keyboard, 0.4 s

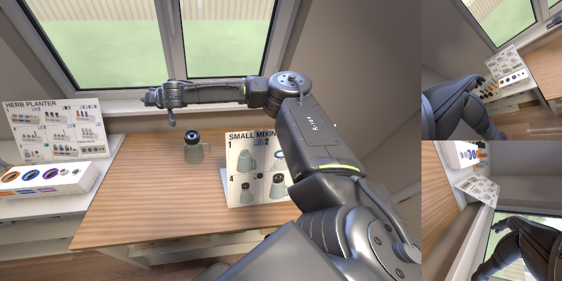R -208 281 515, -5 63 78, -99 -16 6, 81, tips 13 -11 103, 20 89 104, 5 90 105, -9 34 56, -18 32 50. L -540 8 -81, 0 100 0, 49 0 -87, 81, tips 13 31 89, 18 -110 89, 3 -111 91, -11 -111 88, -26 -105 70. Base. Head -29 43. Camera 1375, 0 68 74, 100 0 0

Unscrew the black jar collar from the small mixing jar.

R> d74 f20 s12 k28 e31 j13
